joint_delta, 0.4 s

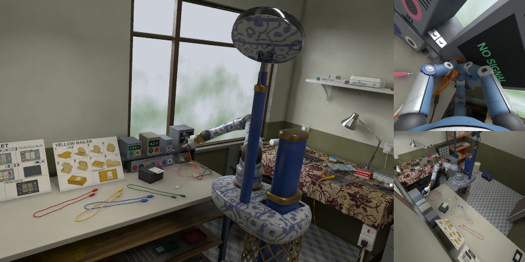R joints 51 69 60 95 34 -24 -18, 761 -89 151, 85 6 -53, 25 -92 30, 2, tips 0 -12 146, 2 1 141, -9 9 145. Torso joints 528. Base. Camera -876 1146 818, 75 -61 -26, -61 -79 9

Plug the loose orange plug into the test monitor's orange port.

R486503500494507472510498t499515492i494497496m517484486 B500500500
